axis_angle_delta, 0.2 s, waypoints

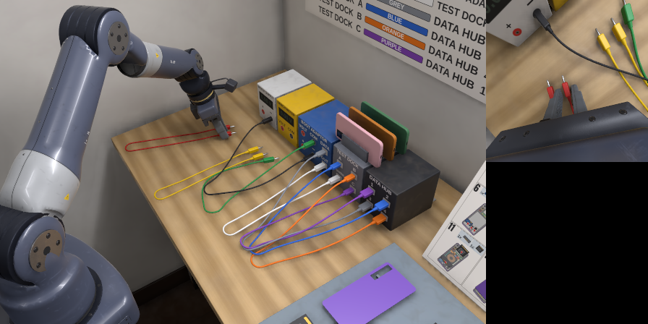R 652 144 16, 21 -20 -96, -66 -75 2, 20. Camera -18 -600 771, 53 54 -66, 65 -75 -9

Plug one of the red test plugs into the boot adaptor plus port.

position: 0.0 0.0 -0.3; rotation: 0.47 -0.70 0.53 0.1; gripper: 0.0
